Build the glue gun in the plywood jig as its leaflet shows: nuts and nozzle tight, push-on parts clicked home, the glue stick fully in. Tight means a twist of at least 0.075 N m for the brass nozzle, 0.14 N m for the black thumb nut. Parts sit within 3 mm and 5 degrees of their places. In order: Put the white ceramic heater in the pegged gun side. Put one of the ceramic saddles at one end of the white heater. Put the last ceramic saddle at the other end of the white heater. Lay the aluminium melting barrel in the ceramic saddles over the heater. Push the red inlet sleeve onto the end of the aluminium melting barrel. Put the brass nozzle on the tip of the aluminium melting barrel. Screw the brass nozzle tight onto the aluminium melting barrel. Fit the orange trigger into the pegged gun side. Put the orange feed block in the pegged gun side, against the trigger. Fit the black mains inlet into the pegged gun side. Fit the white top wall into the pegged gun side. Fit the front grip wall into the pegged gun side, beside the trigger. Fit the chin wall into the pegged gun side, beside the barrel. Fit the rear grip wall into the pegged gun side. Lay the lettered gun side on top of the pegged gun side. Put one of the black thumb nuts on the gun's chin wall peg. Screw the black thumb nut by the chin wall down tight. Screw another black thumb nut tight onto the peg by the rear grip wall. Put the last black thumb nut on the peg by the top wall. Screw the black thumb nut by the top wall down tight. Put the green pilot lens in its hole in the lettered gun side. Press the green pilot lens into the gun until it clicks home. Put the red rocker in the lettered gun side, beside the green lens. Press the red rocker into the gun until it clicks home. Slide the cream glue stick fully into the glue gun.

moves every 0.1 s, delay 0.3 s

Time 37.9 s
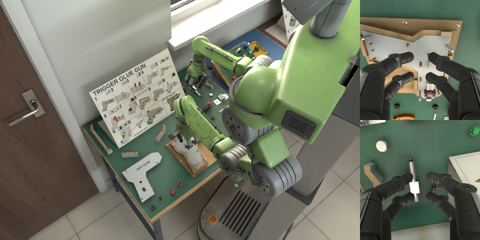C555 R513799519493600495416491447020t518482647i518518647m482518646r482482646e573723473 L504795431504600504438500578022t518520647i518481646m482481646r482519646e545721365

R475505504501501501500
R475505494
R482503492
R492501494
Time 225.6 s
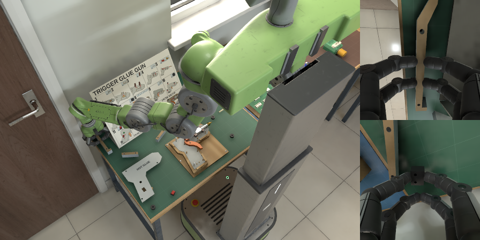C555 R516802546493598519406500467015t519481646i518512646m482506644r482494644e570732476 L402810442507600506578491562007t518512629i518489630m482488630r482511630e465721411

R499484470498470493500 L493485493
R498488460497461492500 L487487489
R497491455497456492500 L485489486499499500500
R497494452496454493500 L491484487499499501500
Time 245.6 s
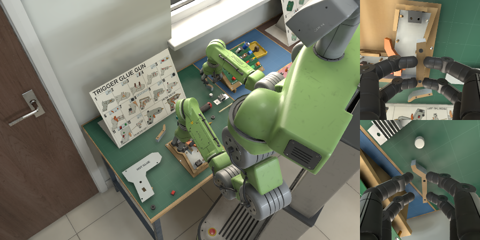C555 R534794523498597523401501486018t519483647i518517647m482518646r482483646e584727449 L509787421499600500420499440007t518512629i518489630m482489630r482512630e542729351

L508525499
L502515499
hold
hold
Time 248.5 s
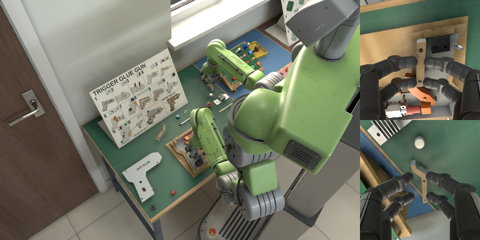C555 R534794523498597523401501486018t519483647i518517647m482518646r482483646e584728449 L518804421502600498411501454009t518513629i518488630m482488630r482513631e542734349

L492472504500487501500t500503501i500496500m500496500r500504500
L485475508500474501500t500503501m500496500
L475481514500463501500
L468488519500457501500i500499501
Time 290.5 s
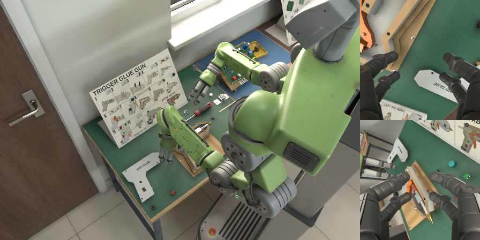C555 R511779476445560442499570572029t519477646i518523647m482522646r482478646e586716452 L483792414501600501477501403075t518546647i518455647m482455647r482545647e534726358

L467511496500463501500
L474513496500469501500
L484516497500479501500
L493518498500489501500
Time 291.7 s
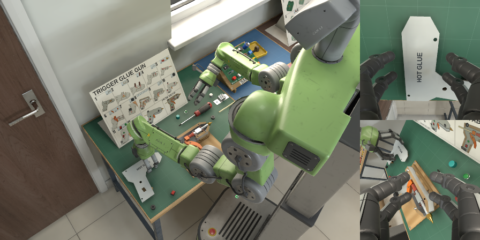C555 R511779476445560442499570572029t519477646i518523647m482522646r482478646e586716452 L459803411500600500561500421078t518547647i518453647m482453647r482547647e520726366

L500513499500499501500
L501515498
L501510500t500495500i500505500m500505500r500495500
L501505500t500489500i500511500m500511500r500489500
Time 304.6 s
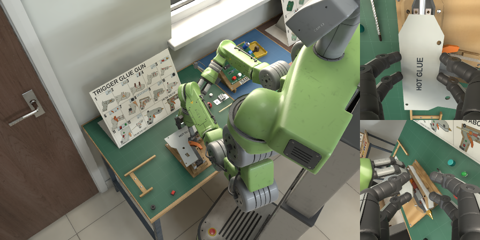C555 R513777478445560442499570572029t519477646i518523647m482522646r482478646e587715452 L509791444499600499562499421056t518537646i518464646m482464646r482536646e534718373

hold
L500500499
hold
hold
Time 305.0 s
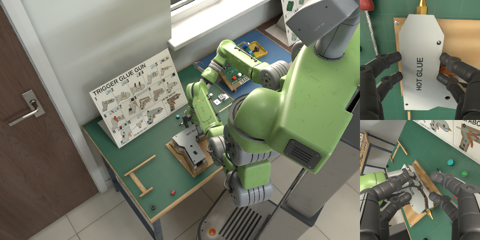C555 R513777478445559442499570572029t519477646i518523647m482522646r482478646e587715452 L514797448500600499562499422056t518537646i518464646m482464646r482536646e535719375

L500500498
hold
L500502498
L501504498
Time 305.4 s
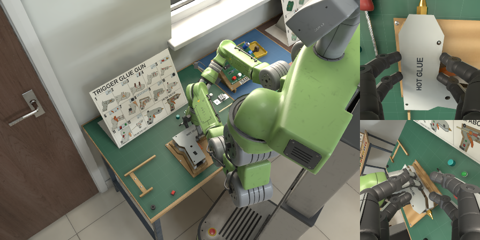C555 R513777478445559442499570572029t519477646i518523647m482522646r482478646e587715452 L513797447500600499562499422056t518537646i518464646m482464646r482536646e535720375

L501505498
L500505499
L500505499
L500505499
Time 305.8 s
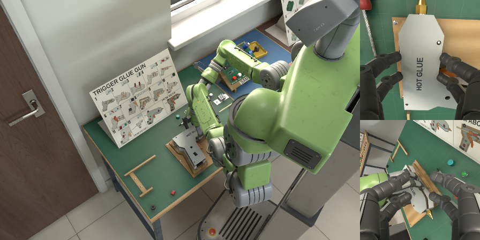C555 R513777478445559442499570572029t519477646i518523647m482522646r482478646e587715452 L514798447500600499562499422056t518537646i518464646m482464646r482536646e535720375

hold
hold
hold
Lt500485497i500522495m500522495r500477495
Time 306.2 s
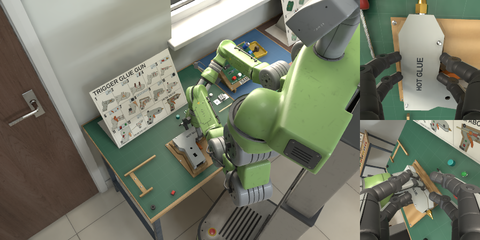C555 R513777478445559442499570572029t519477646i518523647m482522646r482478646e587715452 L513800447500600499562499422056t518537646i518464646m482464646r482536646e535721375

L500500499t500493499i500510499m500510499r500489499
Lt500501500i500500501m500500501r500500501
Li500499500m500499500r500501500
Lt500501500i500499500m500499500r500501500
Lt500501500i500498500m500498500r500501500
Lt500503500i500496500m500496500r500503500
L501497499t500505500i500495500m500495500r500504500
L501486499t500503500
L500474499t500496500i500503500m500503500r500497500
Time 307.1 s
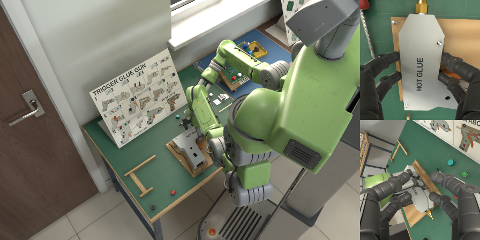C555 R513777478445559442499570572029t519477646i518523647m482522646r482478646e587715452 L513800447500600499562499422062t518539646i518462647m482461647r482539647e534721375

L500470498t500489500i500510500m500510500r500490500
L500473498500500500500t500488500i500512500m500512500r500488500
L500483499t500488500i500512500m500512500r500488500
hold
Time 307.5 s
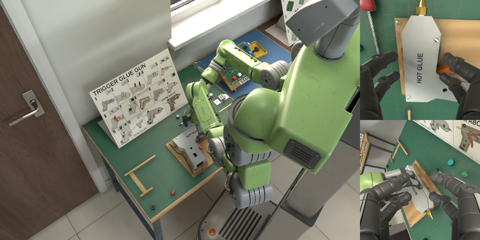C555 R513777478445559442499570572029t519477646i518523647m482522646r482478646e587715452 L513792447500600500562500422060t518538646i518462647m482462647r482538647e535718374

Lt500495499i500507498m500508498r500492498
Lt500499500i500502500m500502500r500498500
Lt500499500i500502500m500502500r500498500
L501499499t500493499i500510498m500510498r500490498
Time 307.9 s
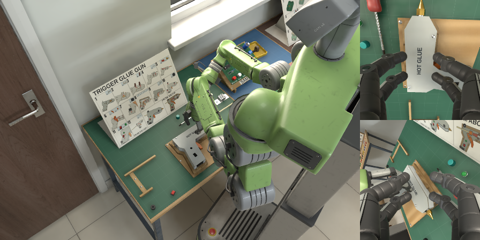C555 R513777478445559442499570572029t519477646i518523647m482522646r482478646e587715452 L513788447500600500562500422036t518526646i518474646m482474646r482526646e535716373

Lt500499500i500502500m500502500r500498500
Lt500497499i500505499m500505499r500495499
Lt500501501i500497501m500497501r500503501 B499500500
Li500498501 B490499500
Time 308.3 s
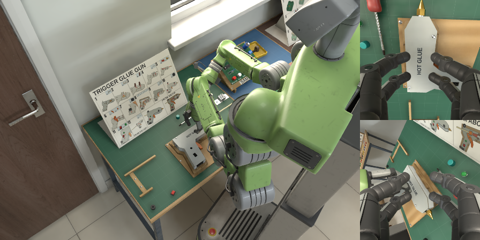C555 R513777478445559442499570572029t519477646i518523647m482522646r482478646e587715452 L514787447500600500562500422025t518522646i518480645m482480645r482520645e535716374

Lt500501501r500503501 B476499501
B460498501
B449497501
B442496501
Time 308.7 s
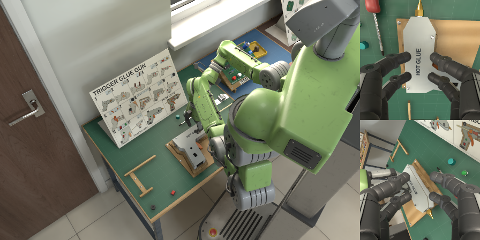C555 R515777476445560441500570572029t519477646i518523647m482522646r482478646e590715450 L516788445501600499562499422029t518523646i518478646m482478646r482522646e539716371

B442496501
B449497501
B460498501
B475499501
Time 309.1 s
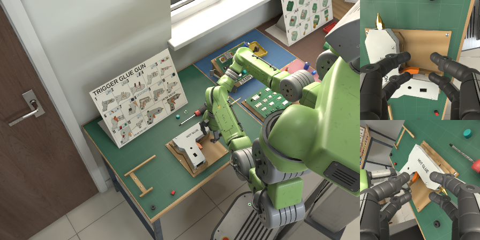C555 R536776462444559442499569572029t519477646i518523647m482522646r482478646e609715437 L537787431500600500562500422029t518523647i518478646m482477646r482523646e558716358

hold
hold
hold
hold
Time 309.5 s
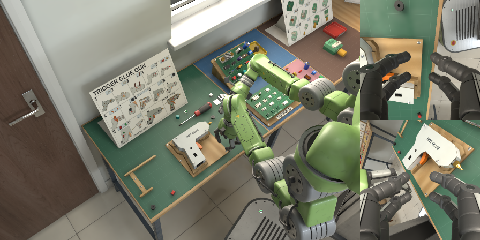C555 R546776455445559442499569572029t519477646i518523647m482522646r482478646e618715431 L546787424500600500563500422029t518523647i518478646m482477646r482523646e567716352

hold
hold
hold
hold
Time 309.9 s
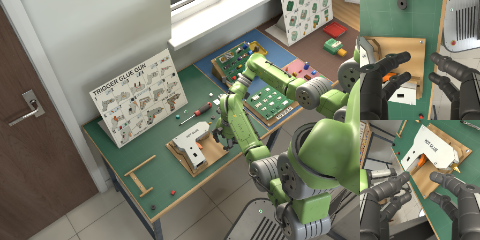C555 R544777456445559441499570572029t519477646i518523647m482522646r482478646e618715431 L545788426500600499563499422029t518523647i518478646m482477646r482523646e567716352

hold
hold
R498506505504502492500
R497512511509503483500
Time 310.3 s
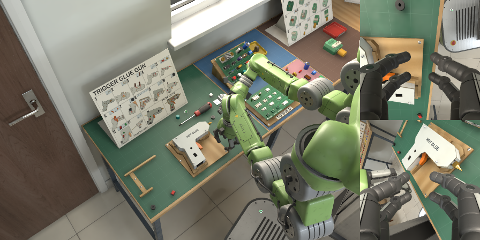C555 R545776456445559442499570572029t519477646i518523647m482522646r482478646e618715431 L545787425500600500563500422029t518523647i518478646m482477646r482523646e567716352

R495517516514505476500
R493522519517507472500
R492526521521509469500
R491529522524510468500
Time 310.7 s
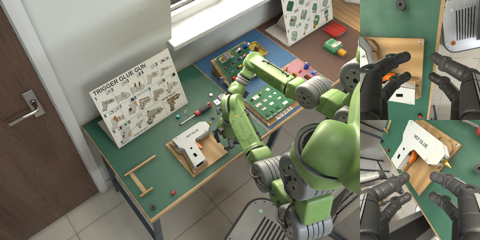C555 R544781460454572448511563577030t519477646i518523647m482523646r482477646e617714431 L545787425500600500563500422029t518523647i518478646m482477646r482523646e567716352

R492528519524511471500
R493526514521510476500
R496524508516507484500
R499521503510503491500
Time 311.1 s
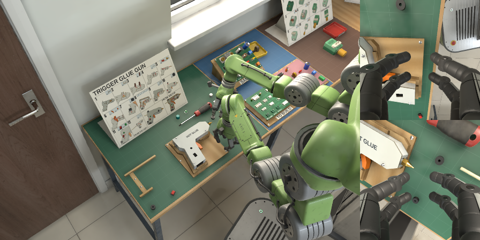C555 R541793469487596477542527587030t519477646i518523647m482523646r482477646e606713433 L545788425500600500563500422029t518523647i518478646m482477646r482523646e567716352

R501512500505501497500
R501504499
R501500499501500500500
hold
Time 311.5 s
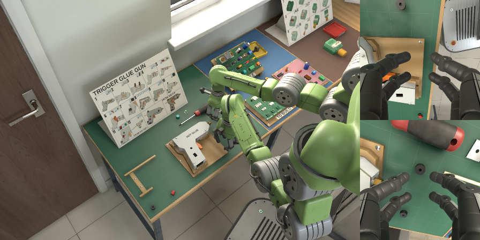C555 R540803473506600495552501585030t519477646i518523647m482523646r482477646e596714434 L545788425500600500563500422029t518523647i518478646m482477646r482523646e567716352

hold
R500507498
R500514498
R500516498
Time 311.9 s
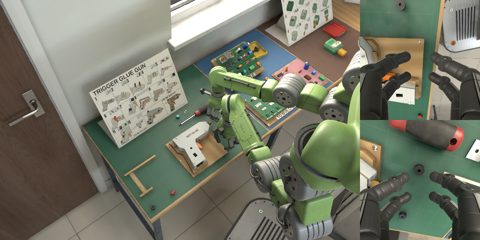C555 R540803474506600496552500585030t519477646i518523647m482523646r482477646e596714434 L545788425500600500563500422029t518523647i518478646m482477646r482523646e567716352

R500513499t500502500i500497500m500498500r500502500
R500508499t500508500i500491500m500492500r500508500
Rt500511500i500489500m500489500r500511500
R501501499t500503499i500495498m500495499r500505499e503509498 Le500499501
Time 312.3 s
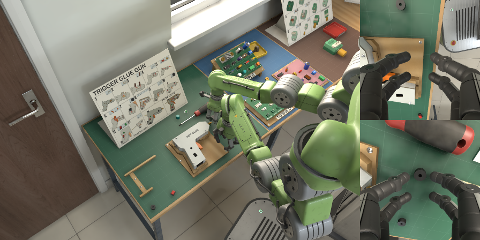C555 R540809473506600496552500585029t519478646i518522647m482522646r482478646e594716435 L545788425500600500563500422029t518523647i518478646m482477646r482523646e567716352

Rt500505498i500489496m500491497r500509497
R501501499500501500500t500509496i500484494m500488495r500512495
Ri500486495
Ri500488496m500495498r500505498
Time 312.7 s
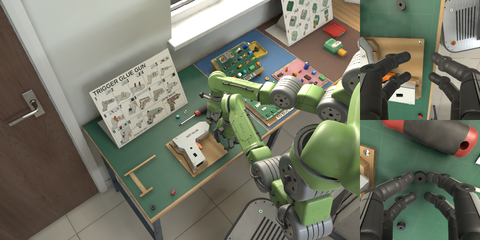C555 R540810473506600497552500585017t519484646i518516646m482514646r482486646e594718434 L545788425500600500562500422029t518523647i518478646m482477646r482523646e567716352

Rt500510496i500487495m500495498r500505498
hold
hold
R501487499
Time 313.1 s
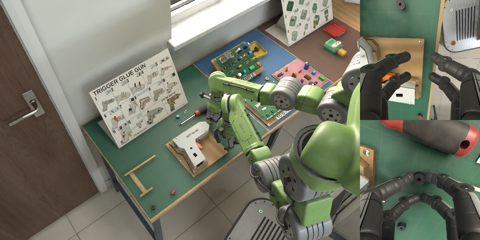C555 R540810473506600496553500585014t519484646i518514646m482506643r482494643e595719434 L545788425500600500563500422029t518523647i518478646m482477646r482523646e567716352

R504474501
R512465505501500501500t500509497i500488496m500497499r500503499
R524465510501500502500t500510496i500487495m500496498r500504498 L502500500
R536470517501500502500 L505506507500500501500
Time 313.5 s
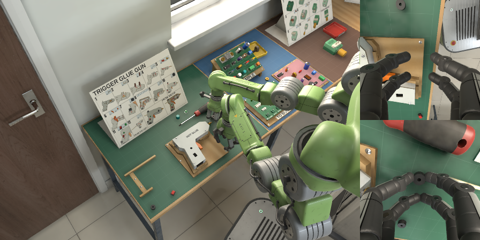C555 R540807473506600497553500585014t519485646i518514646m482506643r482494643e595718434 L545788425500600500563499422029t518523647i518478646m482477646r482523646e567716352

R544477522501500502500m500495498 L509512517499500502500
R544484522501500501500 L512518526499501502500
R540489520501500501500 L513521530499501502500
R533492516501500501500 L513522530499500502500
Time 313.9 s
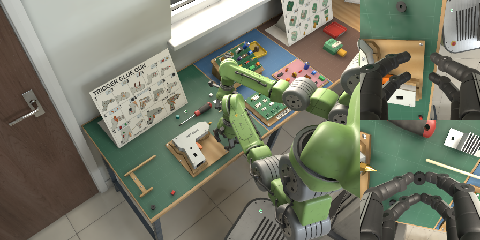C555 R553793480502600499553500585014t519485646i518515646m482506643r482494643e608715430 L547790428499600499563499422029t518523647i518478646m482477646r482523646e567717356

R525493512 L513521528499500503500
R514495506 L511517523
Rt500506498i500491497m500500499r500501500 L509513517
Rt500504499i500495498m500504501r500496501 L505507509501500501500
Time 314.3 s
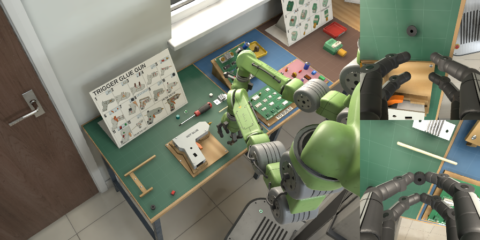C555 R567790487500600500553500585014t519485646i518515646m482506643r482494643e616715428 L552800441496600495562499422029t518523647i518478646m482477646r482523646e567717370

R500499498
hold
hold
L500507499
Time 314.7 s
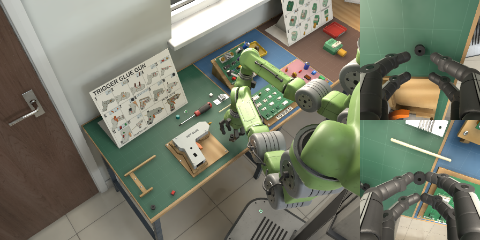C555 R568789488500600500553500585015t519484646i518515646m482509644r482491644e616715428 L554803446494600495562500422029t518523647i518478646m482477646r482523646e568717376

L499514499
L499516498
L499513499t500497500i500502500m500502500r500498500
L500508498t500492500i500508500m500507500r500492500
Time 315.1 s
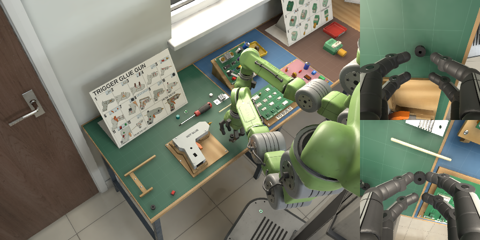C555 R568789488500600500553500585015t519485646i518516646m482510644r482490644e616715428 L554806446494600495562500422029t518523647i518478646m482477646r482523646e567718377

L500503499t500489500i500511500m500511500r500489500
Lt500498499i500504499m500503499r500496499
Lt500494498i500509497m500508497r500492497
L501501498t500491496i500514494m500511495r500488495
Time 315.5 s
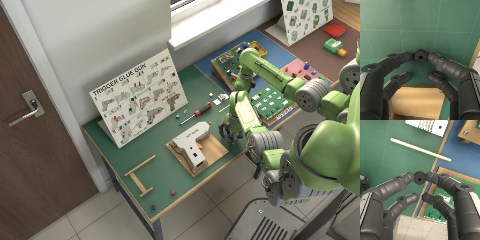C555 R568789488500600500553500585015t519485646i518516646m482510644r482490644e616715428 L554810446494600496562500422016t518516647i518483647m482483646r482517647e567719377

Lm500511496
Lt500490496i500514495m500508497r500492497
hold
hold
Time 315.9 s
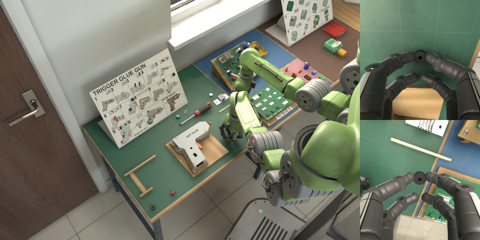C555 R568789488500600500553500585015t519485646i518516646m482510644r482490644e616715428 L554810446495600496562500422014t518515646i518485646m482493642r482506643e567719377

R497499496500490500500e500505499 L500488499
R494499493500479500500 L498476497501500500500
R491499490500470500500 L492468492506496498500
R490499488500465501500t500505498i500492498m500498500r500502500 L484468483510491495500
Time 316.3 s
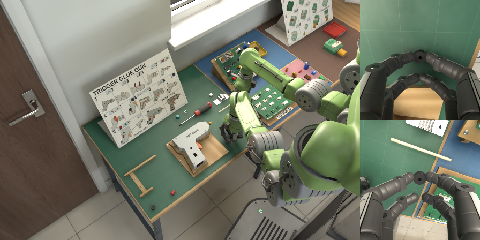C555 R568789488500600500552500585015t519485646i518516646m482510644r482490644e616715428 L554810446495600496562500421013t518515646i518485646m482493642r482506643e567719377

R488499485500459501500t500506498i500491497m500497499r500503499 L472471473513488492500
R487499484499454500500t500507497i500489496m500496498r500505498 L463475466515486491500
R486499484499451500500t500508497i500488495m500495498r500505498 L458481462516484489500
R486499485499451501500t500509496i500486495m500495498r500505498 L456484461516484488500
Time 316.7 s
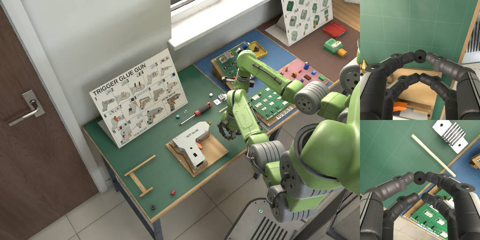C555 R564789483500600500501500600015t519485646i518515646m482508644r482491644e616717427 L548796441501600509570506429013t518515646i518485646m482493642r482506643e566718361

R486500485499451502500t500510496m500495498r500505498 L457487462515485488500
R486500486499450502500i500486495m500495498r500505498 L460490465514487488500
R486500486500450501500 L464495469512488488500
R486499485500450501500 L470501474510490490500
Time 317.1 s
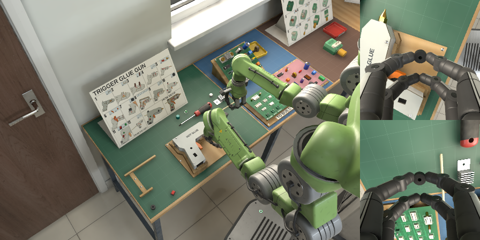C555 R558789478500600498443501582014t519485646i518515646m482506643r482493643e614719426 L532789427511595530583508445013t518515646i518485646m482493642r482506643e565719345

R486500484499450501500 L480510482507493493500
R486500485499450502500 L490517490504497496500
R486500485499451502500 L497516497501499499500
R487500485499451502500 L500512499
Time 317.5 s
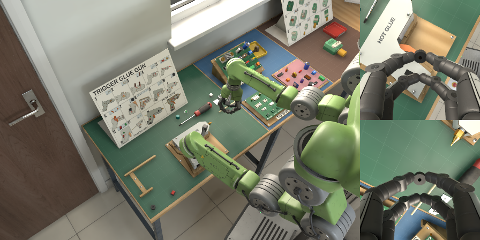C555 R552789471500600498401500514013t519485646i518515646m482506643r482494643e612721424 L518789415520585548592501461013t518515646i518485646m482493642r482506643e564721337

R486499485500450502500 L501508500
R487499485500450502500 L501507499
R486499485499450502500 L501506499
R486499484499450502500 L501504499
